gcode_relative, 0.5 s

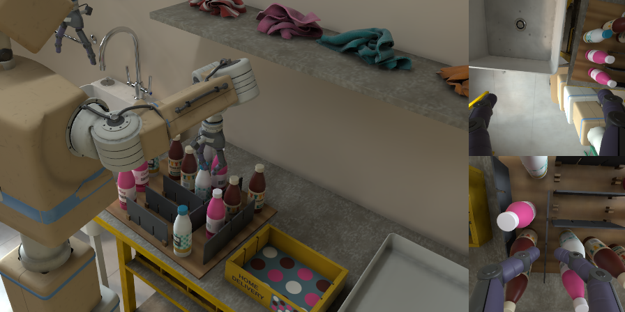R 441 -242 229, 0 0 -100, 18 98 0, 18, tips 0 -17 146, 0 17 147. L 456 281 453, 0 0 -100, 0 -100 0, 126, tips 0 75 146, 0 -74 147. Base. Camera -501 -777 1051, 73 36 -58, 48 -87 7

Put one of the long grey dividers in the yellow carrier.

T1 G91 G1 X-2.5 Y-0.6 Z0.9
T2 G91 G1 X-3.1 Y-0.7 Z1.2 A0.0 B-0.2 C0.0 S126.1
M100 (base) 10.6 2.1 -0.2
